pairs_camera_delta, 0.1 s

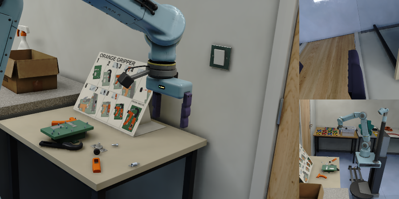R 20 30 837, -6 96 28, -71 -24 66, 72. Base. Camera 544, 6 -96 -28

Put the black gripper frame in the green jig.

position x=+0 y=+0 z=+0 | base forward=+0 left=+2 turn_left=+0.0
